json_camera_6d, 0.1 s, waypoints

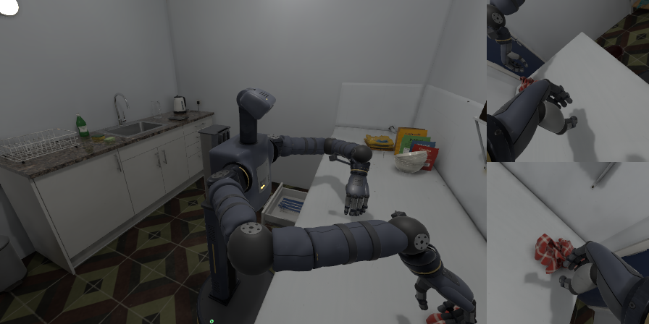R 433 331 498, 2 91 40, 94 12 -32, 21, tips 15 30 124, 21 65 125, 4 66 125, -12 66 121, -27 68 109. L 410 183 859, 1 91 41, 40 -38 83, 29, tips 15 -25 124, 21 -68 125, 4 -68 125, -13 -69 122, -28 -70 109. Base. Camera 1525, -1 -91 -41
{"right": {"position": [0.433, 0.331, 0.498], "rotation": [0.339, -0.385, 0.858, 0.940, 0.122, -0.317], "gripper": 0.021, "thumb": [0.015, 0.030, 0.124], "index": [0.021, 0.065, 0.125], "middle": [0.004, 0.066, 0.125], "ring": [-0.012, 0.066, 0.121], "little": [-0.027, 0.068, 0.109]}, "left": {"position": [0.410, 0.183, 0.859], "rotation": [-0.915, -0.158, 0.372, 0.403, -0.379, 0.833], "gripper": 0.029, "thumb": [0.015, -0.025, 0.124], "index": [0.021, -0.068, 0.125], "middle": [0.004, -0.068, 0.125], "ring": [-0.013, -0.069, 0.122], "little": [-0.028, -0.070, 0.109]}, "base": [0.000, 0.000, 0.000]}

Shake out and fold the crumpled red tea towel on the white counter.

{"right": {"position": [0.453, 0.362, 0.501], "rotation": [0.309, -0.389, 0.868, 0.951, 0.113, -0.287], "gripper": 0.019, "thumb": [0.015, 0.033, 0.123], "index": [0.021, 0.064, 0.125], "middle": [0.004, 0.064, 0.125], "ring": [-0.012, 0.066, 0.121], "little": [-0.027, 0.068, 0.109]}, "left": {"position": [0.410, 0.183, 0.860], "rotation": [-0.915, -0.157, 0.372, 0.404, -0.379, 0.833], "gripper": 0.029, "thumb": [0.015, -0.025, 0.124], "index": [0.021, -0.069, 0.125], "middle": [0.004, -0.068, 0.125], "ring": [-0.013, -0.068, 0.121], "little": [-0.028, -0.070, 0.109]}, "base": [0.000, 0.000, 0.000]}
